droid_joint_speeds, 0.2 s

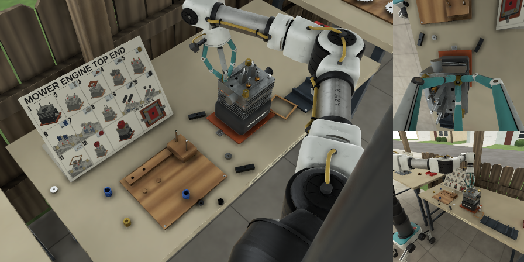R joints 85 72 -86 84 84 -99 52, 495 -621 202, -17 -11 -98, 76 -65 -6, 13, tips 0 -13 199, 10 7 198, -12 6 200. Torso joints 400. Base. Camera 8 103 1024, 40 -48 -79, -77 -64 0

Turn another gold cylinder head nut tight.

[-0.03, -0.04, 0.01, -0.04, -0.01, -0.02, 2.10, 1.00, 0.000, 0.000, 0.000, 0.000, 0.000, 0.000, 0.000, 0.000, 0.000, 0.007, 0.000, 0.000, 0.00]
